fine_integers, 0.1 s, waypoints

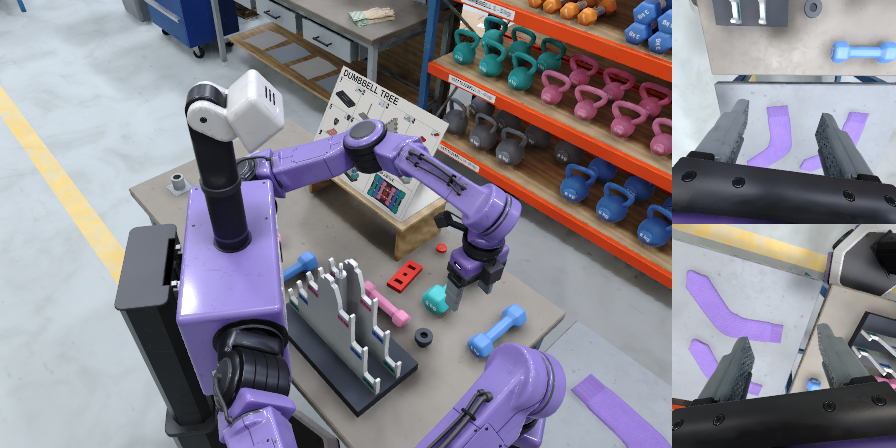R 412 -389 401, 0 0 -100, -84 54 0, 66. L 477 -97 400, 0 0 -100, 93 37 0, 70. Base. Camera 151 -674 1181, 9 71 -70, 99 -14 -1
41229,-38855,40131,15101,-27530,36,6600,47732,-9714,40035,-17561,-26030,-38,6979,0,0,0

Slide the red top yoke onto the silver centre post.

41117,-38971,40190,15109,-27546,49,6600,47665,-9801,40081,-17575,-26055,-127,6979,-7,0,475
